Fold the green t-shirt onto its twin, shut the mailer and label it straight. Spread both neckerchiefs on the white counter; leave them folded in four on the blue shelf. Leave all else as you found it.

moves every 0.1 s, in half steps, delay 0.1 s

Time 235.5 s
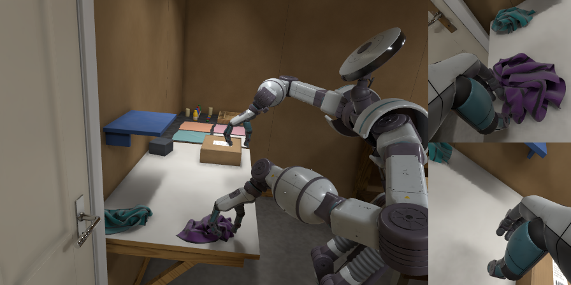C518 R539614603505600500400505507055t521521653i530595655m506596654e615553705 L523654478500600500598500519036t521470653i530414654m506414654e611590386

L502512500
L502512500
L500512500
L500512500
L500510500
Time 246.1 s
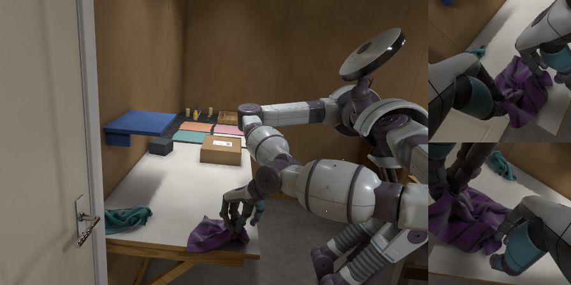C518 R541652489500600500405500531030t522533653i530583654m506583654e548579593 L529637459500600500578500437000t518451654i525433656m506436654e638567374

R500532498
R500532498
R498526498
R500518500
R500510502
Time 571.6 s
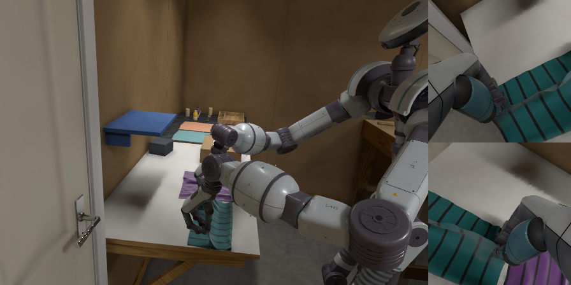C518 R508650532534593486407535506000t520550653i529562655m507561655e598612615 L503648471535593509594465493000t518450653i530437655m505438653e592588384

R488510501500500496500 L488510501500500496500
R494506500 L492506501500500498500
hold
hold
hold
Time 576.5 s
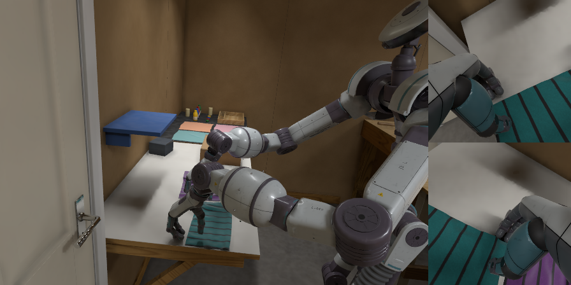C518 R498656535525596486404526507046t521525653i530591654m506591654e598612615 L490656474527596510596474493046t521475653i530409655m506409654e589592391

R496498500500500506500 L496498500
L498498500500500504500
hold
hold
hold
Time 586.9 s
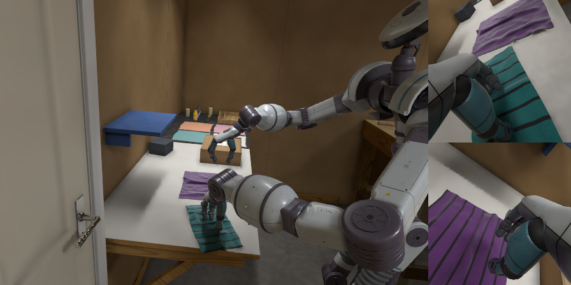C518 R520634595500600500400500508046t521525653i530591654m506591654e636591664 L511660494500600500536500407073t520486654i530395655m506390654e592590386

L504510498500480500500i500503500m500505501
L504508500500482500500t502499500
L504510498500486500500t501500500m500504500
L504510498500488500500i500501500m500504500
hold
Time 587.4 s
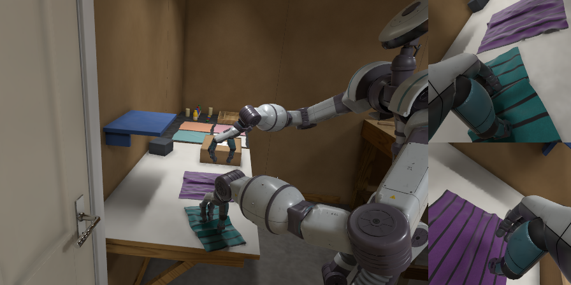C518 R520634595500600500400500508046t521525653i530591654m506591654e636591664 L512660494499600501549501413065t520483653i530399655m506395654e594591384

Li500501500
Lm500502500
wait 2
L500496500
L502492498500500498500
L500484498
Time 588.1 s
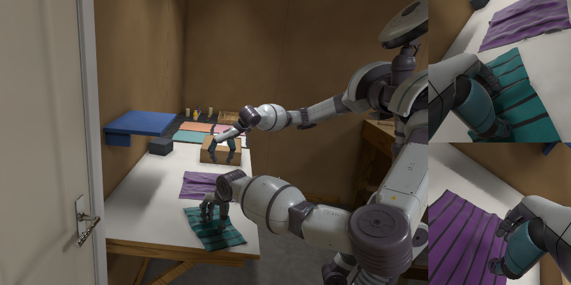C518 R520635595500600500400500508046t521525653i530591654m506591654e636592664 L512659494499600500551501414064t521484653i530400655m506398654e595591384

L500482500500502498500t501504500i500497500m500498500
L500488502t501508500i500493500m500494500
Lt500510500i500490500m500491500
L502502500t500510500i500490500m500490500
Lm500494500
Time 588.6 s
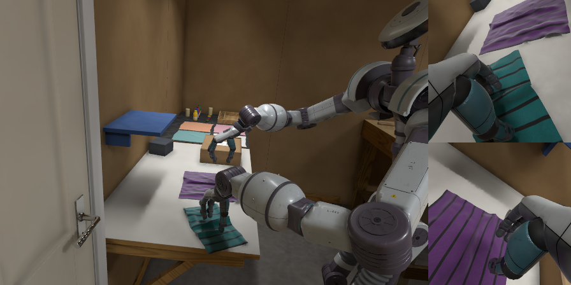C518 R520634595500600500400500508046t521525653i530591654m506591654e636591664 L512656494500600500550500413081t521492654i530391655m506391654e594589383

Lt500498500i500501500m500502500
L500500502t500492500i500506500m500508500
L498500504500502500500t500489500i500510500m500511500
L497500508500506500500t500490500i500510500m500511500
L495500510500508500500t500491500i500510500m500511500
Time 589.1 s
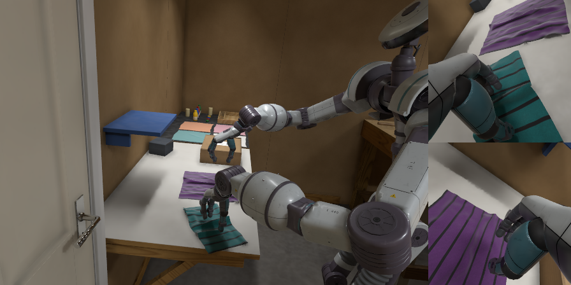C518 R520634595500600500400500508046t521525653i530591654m506591654e636591664 L512656494500600500549500413070t521487654i530395655m506397654e594589384

L495498512500508500500t500491500i500510500m500511500
L495498510500508500500t500491500i500511500m500511500
L497498510500508500500t500491500i500507500m500505500
L497498510500508500500t500497500i500506500m500504500
L497498510500508500500t500497500i500504500
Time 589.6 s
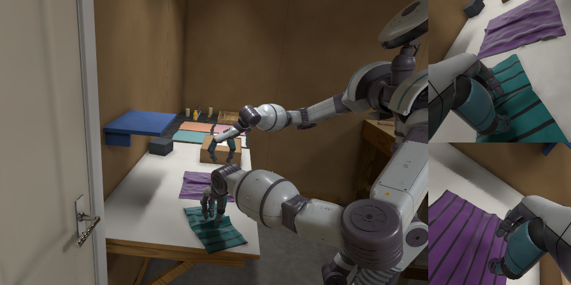C518 R520634595500600500400500508046t521525653i530591654m506591654e636591664 L511655497500600500542500409042t522474654i530410655m506411654e591590386

L496498506t500499499i500503499m500501500
Lt500492499i500505499m500503500
Lt500498500i500501500m500501500
L500500500t500497500i500502500
Lt500502500i500498500
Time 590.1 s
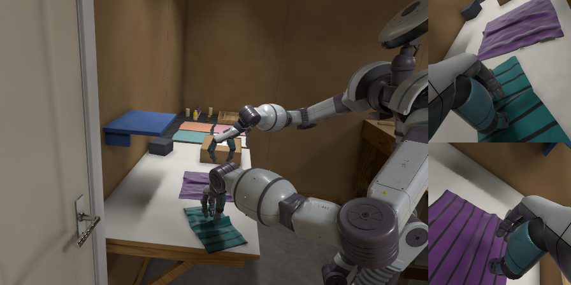C518 R520634595500600500400500508046t521525653i530591654m506591654e636591664 L510655498500600500540500408034t522469653i530415654m506414654e590589388

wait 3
L500502500500502500500
L500510500
L500520500
L502528500500502500500
L500526500
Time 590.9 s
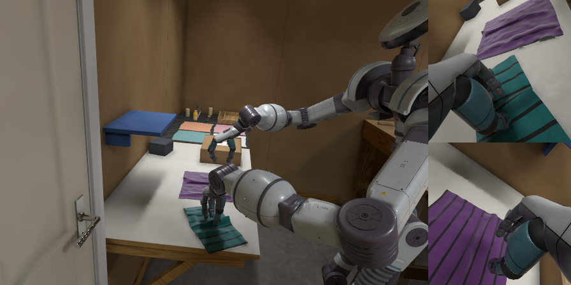C518 R520634595500600500400500508046t521525653i530591654m506591654e636591664 L510657498500600500539500408036t521470653i530414654m506414654e590590388

L500518500
L500512500
hold
hold
L500510500i500499501
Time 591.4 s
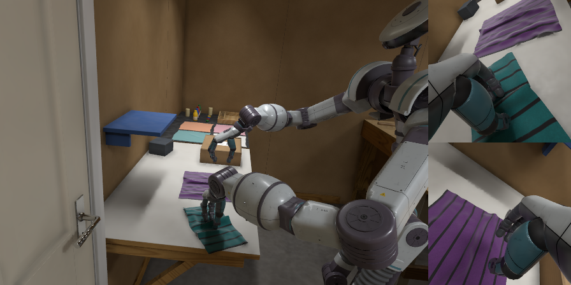C518 R520634595500600500400500508046t521525653i530591654m506591654e636591664 L510660498500600500538500408036t522471653i530414654m506414654e590591389

Lt500499501m499499500
L500508498
hold
Lt499499500
hold
Li501499500
Lm501500500
L500508500t500497500i500501500m501501500
Lt500494500i500505500m500505500
hold
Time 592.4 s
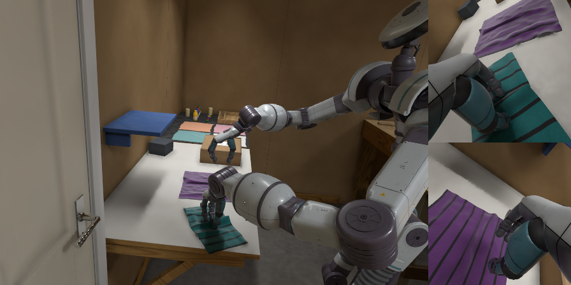C518 R520634595500600500400500508046t521525653i530591654m506591654e636592664 L510660498500600500538500408035t522470654i530414655m506414654e590591389

Lt500494500i500505500m500505500
Lt500494500i500505500m500505500
Lt500494499i500505500m500505500
Lt500494499i500506500m500505500
Lt500494500i500506500m500505500
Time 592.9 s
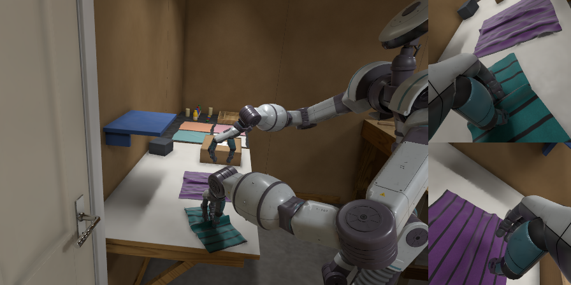C518 R520634595500600500400500508046t521525653i530591654m506591654e636591664 L510660498500600500538500408020t521462654i530422655m506422654e590591389

Lt500496500i500505500m500505500
Lt500496500i500506500m500505500
Lt500495500i500506500m500505500
Lt500495500i500506500m500505500
Lt500495500i500506500m500505500
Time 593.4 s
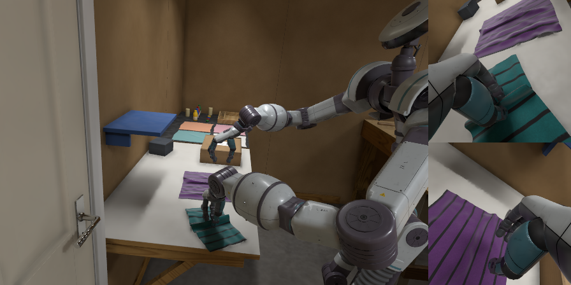C518 R520634595500600500400500508046t521525653i530591654m506591654e636591664 L510660499500600500538500408005t521456653i530431655m506429655e590592389

Lt500494500i500506500m500505500
Lt500497500i500506499m500506500
Lt500498499i500504499m500506500
Lt501485496i499512496m500504498
Lt503473491i498518493m501507496
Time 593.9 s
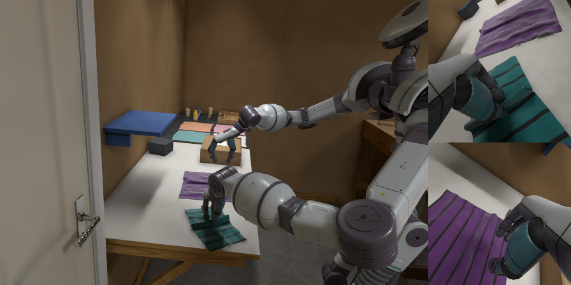C518 R520634595500600500400500508046t521525653i530591654m506591654e636591664 L510659499500600500538500408000t521455655i530434656m505436656e590591389

Lt504464486i498524490m501509494
L502508498
hold
Lt504465485
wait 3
L500508500
hold
hold
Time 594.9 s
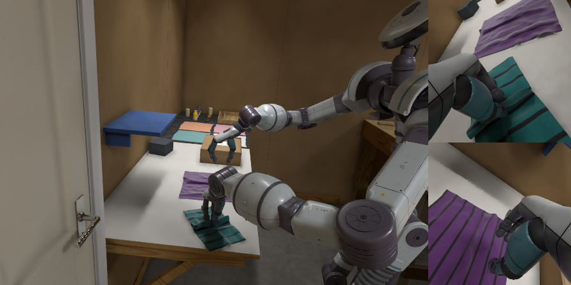C518 R520634595500600500400500508046t521525653i530591654m506591654e636591664 L510659499500600500538500408000t521454654i530435656m505437654e590591389

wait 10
L500500500
hold
L500494500
L500486498
L500478498
L502476500
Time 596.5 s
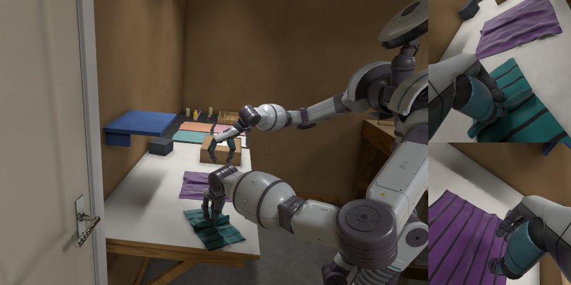C518 R519634595500600500400500508046t521525653i530591654m506591654e636591664 L510657498500600500538500408000t521454654i530435655m505438654e590591388

L500474500
L500474500
L500476500
L500476500
L500474500
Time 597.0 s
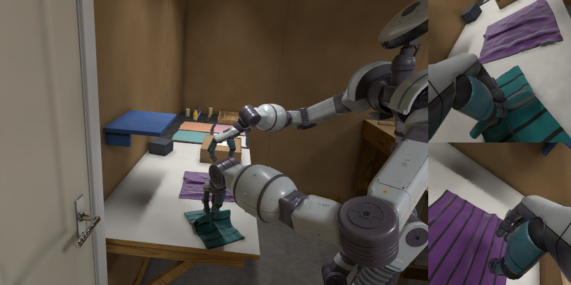C518 R520634595500600500400500508046t521525653i530591654m506591654e636591664 L510651498500600500538500408000t521453654i530435655m505438654e590588387

L500474502
L500474502
L500474500
L500478500
L500482500
